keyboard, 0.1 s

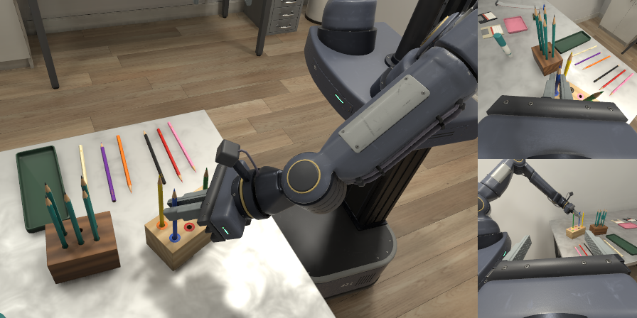R 4 371 868, 23 7 -97, -97 -2 -23, 110. L -45 487 363, -81 56 18, 21 0 98, 8. Camera 628, 8 71 70, 99 -11 0

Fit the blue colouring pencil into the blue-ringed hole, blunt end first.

L> z13
